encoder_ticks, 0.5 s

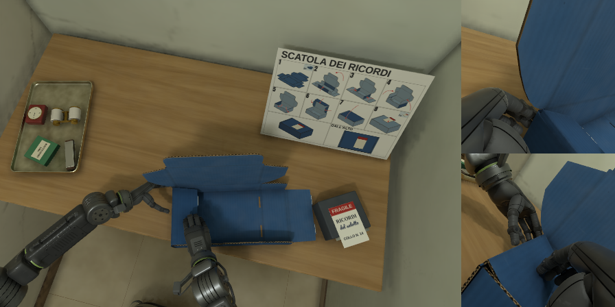R joints 30 36 -42 109 37 -53 18, 541 -81 848, 20 22 -95, 81 50 29, 71, tips 14 -1 104, 17 83 105, 4 83 105, -11 86 102, -23 77 91. L joints 42 24 -48 74 77 -32 40, 625 13 841, -4 -88 -47, -100 0 10, 69, tips 12 -1 105, 17 -83 106, 4 -82 105, -11 -82 103, -23 -82 89. Torso joints 682. Base. Camera 495 -219 1769, 32 10 -94, 27 -96 -1
2394,2452,1574,3289,2471,1449,2254,71,14,-1,104,17,83,105,4,83,105,-11,86,102,-23,77,91,2522,2321,1501,2889,2923,1683,2503,69,12,-1,105,17,-83,106,4,-82,105,-11,-82,103,-23,-82,89,682,0,0,2048

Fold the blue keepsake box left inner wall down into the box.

2393,2454,1573,3288,2474,1450,2252,68,12,2,104,17,81,106,4,83,105,-11,85,102,-23,78,90,2479,2418,1562,2961,3079,1631,2169,44,13,-17,105,17,-86,105,3,-63,105,-11,-65,102,-23,-64,92,682,0,0,2048
